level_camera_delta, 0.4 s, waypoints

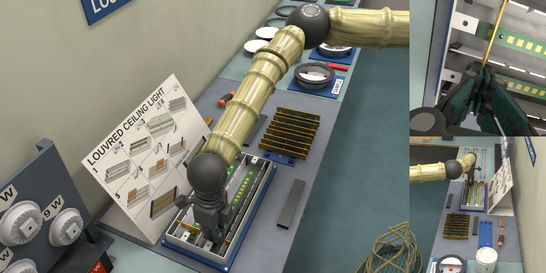R -37 766 490, 0 100 -1, 45 0 89, 1. Camera 812, -5 66 75, 100 8 0

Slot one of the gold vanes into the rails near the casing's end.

R520462525500499501510
